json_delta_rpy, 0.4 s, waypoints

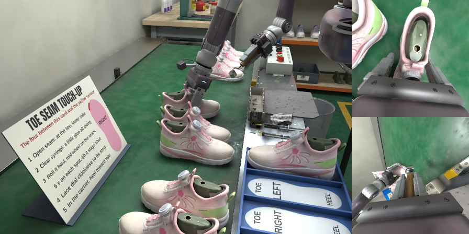R 414 -233 128, 49 63 -60, -37 -47 -80, 22. L 539 80 40, 28 25 -93, 66 -75 0, 84. Base. Camera 149 1017 512, 38 -81 -46, -91 -42 0

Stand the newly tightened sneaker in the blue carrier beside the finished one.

{"right": {"position": {"x": -0.3, "y": -0.1, "z": 0.5}, "rotation": {"roll": 0.1, "pitch": -0.1, "yaw": 0.0}, "grip": 0.13}, "left": {"position": {"x": 1.1, "y": 0.4, "z": -0.7}, "rotation": {"roll": -0.1, "pitch": -0.3, "yaw": 0.0}, "grip": 0.59}, "base": {"forward": 0.2, "left": 0.1, "turn_left": 0.0}}
